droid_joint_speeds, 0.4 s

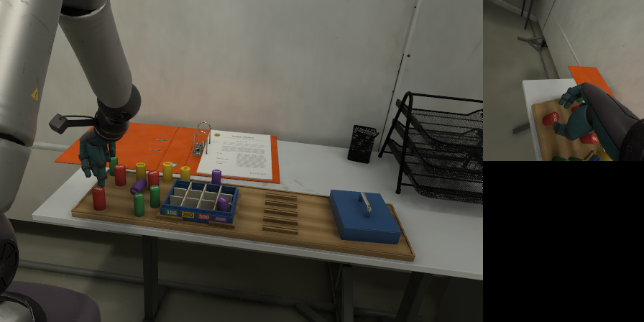R joints 9 38 4 103 -113 -24 77, 577 34 97, 0 0 -100, 80 60 0, 37, tips 15 21 125, 24 73 125, 7 73 126, -10 40 66, -21 39 59. Torso joints 626. Base. Camera -205 -222 538, 90 -7 -44, -4 -100 8

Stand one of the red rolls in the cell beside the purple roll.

[0.14, 0.19, 0.16, 0.00, 0.25, 0.13, -0.38, 0.61, 0.000, 0.000, 0.000, 0.000, 0.000, 0.000, 0.000, 0.000, 0.000, 0.000, 0.000, 0.000, 0.000, 0.000, 0.000, 0.000, 0.000, 0.000, 0.000]
